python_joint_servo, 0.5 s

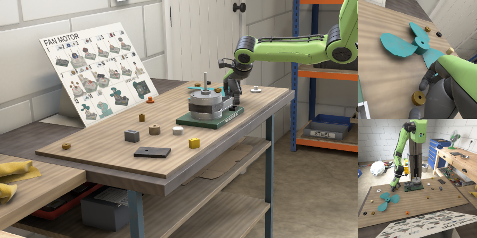R joints 9 32 78 -69 62, 488 -484 12, 0 0 -100, 47 -88 0, 21, tips 17 22 106, 17 72 108, 6 43 74, -10 41 66. Torso joints 790. Base. Camera 186 1241 491, 26 -92 -29, -96 -26 -4
arm.servo_j([0.165, 0.567, 1.361, -1.212, 1.079])
arm.gripper.move(0.021)
arm.move_thumb(0.017, 0.022, 0.106)
arm.move_index(0.017, 0.072, 0.108)
arm.move_middle(0.006, 0.043, 0.074)
arm.move_ring(-0.010, 0.041, 0.066)
torso.move(0.790)
base.move(0.000, 0.000, 0.000)

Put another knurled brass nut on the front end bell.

arm.servo_j([0.166, 0.567, 1.359, -1.211, 1.072])
arm.gripper.move(0.013)
arm.move_thumb(0.017, 0.027, 0.106)
arm.move_index(0.017, 0.067, 0.108)
